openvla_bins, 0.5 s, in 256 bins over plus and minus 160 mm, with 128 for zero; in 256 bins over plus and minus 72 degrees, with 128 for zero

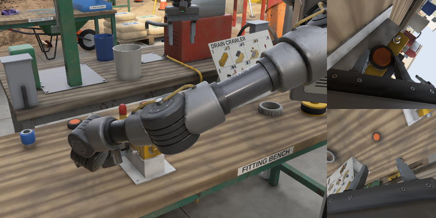R 64 -246 1215, 1 90 43, -97 11 -20, 68. L -134 106 1076, 28 -5 96, -26 -97 2, 54. Base. Camera 1448, -1 -91 -42

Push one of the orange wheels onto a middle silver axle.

128 128 128 128 128 128 157 128 129 129 128 128 128 161 128 128 128
